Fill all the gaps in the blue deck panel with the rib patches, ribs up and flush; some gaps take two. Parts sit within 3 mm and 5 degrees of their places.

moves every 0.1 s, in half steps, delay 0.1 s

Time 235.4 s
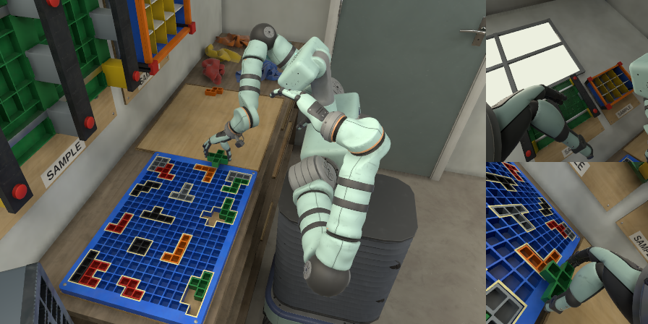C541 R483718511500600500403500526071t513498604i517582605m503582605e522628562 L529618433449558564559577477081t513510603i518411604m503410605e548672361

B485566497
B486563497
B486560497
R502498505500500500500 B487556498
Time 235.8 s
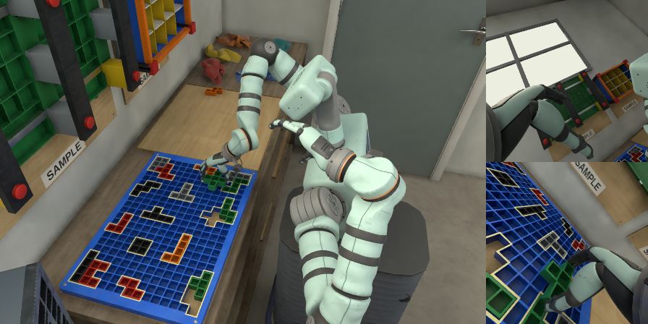C541 R481718478500600500404500527071t513498604i517582605m503582605e521628526 L527619400450558565559577477081t513510603i518411604m503410605e545672325

B489550498
B490543498
B492535498
B494527499
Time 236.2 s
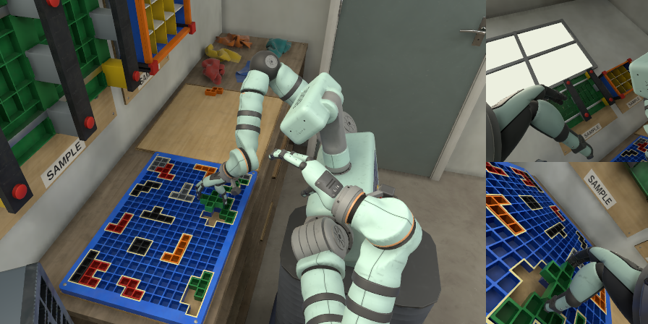C541 R481718459500600500404500528071t513498604i517582605m503582605e521629510 L526619380450558565559577476081t513510603i518411604m503410605e544672309

B496518499
B498509500
hold
hold
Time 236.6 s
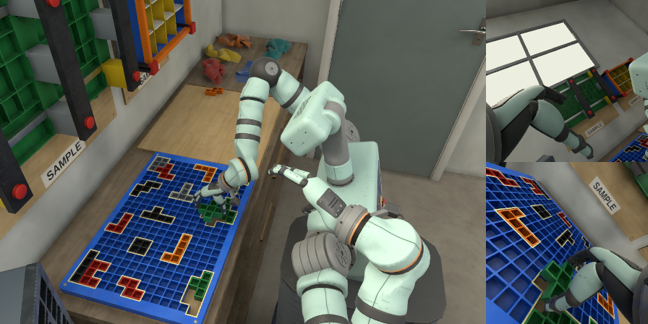C541 R480718451500600500404500528071t513498604i517582605m503582605e520629502 L525619372450558565559577476081t513510603i518411604m503410605e543672300

hold
hold
hold
hold
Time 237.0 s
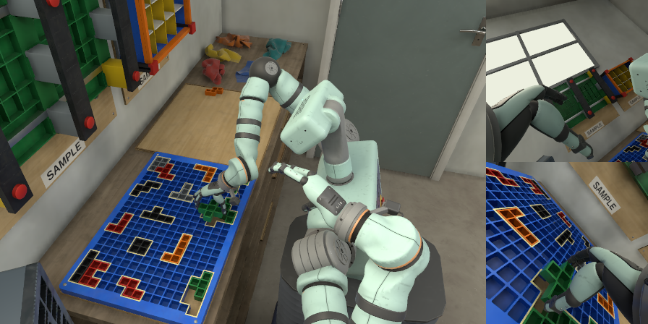C541 R480718451500600500404500528071t513498604i517582605m503582605e520628501 L525618373450558565559577476081t513510603i518411604m503410605e543672300

hold
hold
hold
hold
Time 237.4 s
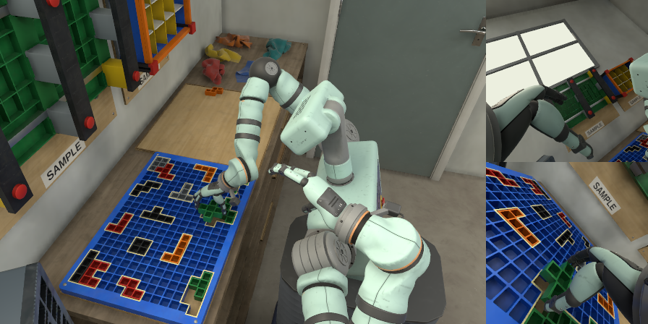C541 R480718451500600500404500528071t513498604i517582605m503582605e520628501 L525618372450558565559577476081t513510603i518411604m503410605e543672300

R509510505502498499500
R513520509
R510518508500498500500
R506512504
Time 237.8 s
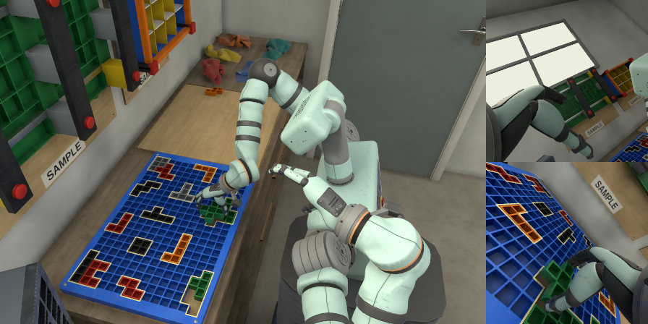C541 R482721452500600501404500527071t513498604i517582605m503582605e519630502 L525618372450558565559577476081t513510603i518411604m503410605e543672300

R503508503
R503508501
R503510501
R503512501t500513501i500491501m500495500
